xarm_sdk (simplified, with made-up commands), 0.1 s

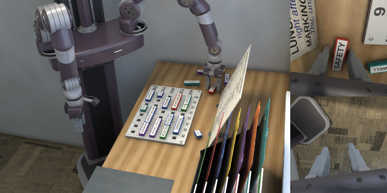R 317 -187 78, 0 0 -100, 90 -43 0, 42. L 280 488 11, 0 -1 -100, -77 -63 1, 42. Base. Camera 1584 -374 1106, -75 29 -59, 41 91 -8
right.set_servo_cartesian([317.0, -187.1, 77.6, 180.0, 0.0, 64.5])
right.set_gripper_position(378)
left.set_servo_cartesian([279.9, 487.7, 10.7, 179.6, -0.2, -50.6])
left.set_gripper_position(378)
base.move(0.0, 0.0, 0.0)

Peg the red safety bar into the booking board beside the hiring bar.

right.set_servo_cartesian([317.0, -187.1, 77.5, 180.0, -0.1, 64.5])
left.set_servo_cartesian([279.4, 487.3, 10.6, 179.9, -0.2, -50.6])
